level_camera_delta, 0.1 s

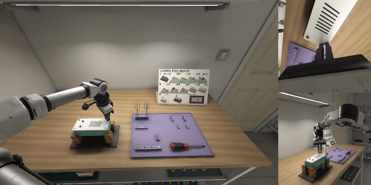R -186 490 405, 0 100 0, -67 0 74, 8. Base. Camera 632, 0 60 80, 100 0 0

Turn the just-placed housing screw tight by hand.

R500500500500537500492
